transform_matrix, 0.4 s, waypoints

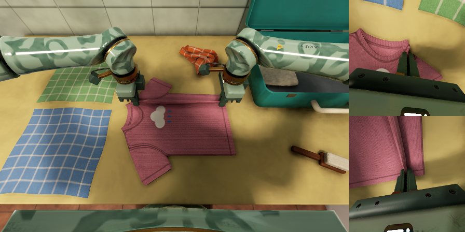R 497 -166 795, 0 0 -100, 100 1 0, 4. L 500 135 795, 0 -1 -100, 100 -1 0, 4. Base. Head 0 60. Camera 184 0 1238, 50 0 -87, 0 -100 0
right matrix: -0.006 1.000 -0.001 0.497 1.000 0.006 0.000 -0.166 0.000 -0.001 -1.000 0.795; gripper: 0.004
left matrix: 0.010 1.000 0.002 0.500 1.000 -0.010 -0.009 0.135 -0.009 0.002 -1.000 0.795; gripper: 0.004
base: 0.000 0.000 0.000
head: 0.002 1.048

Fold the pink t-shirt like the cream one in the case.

right matrix: -0.007 1.000 -0.004 0.497 1.000 0.007 -0.002 -0.166 -0.002 -0.004 -1.000 0.810; gripper: 0.000
left matrix: 0.010 1.000 0.003 0.500 1.000 -0.010 -0.006 0.136 -0.006 0.003 -1.000 0.813; gripper: 0.000
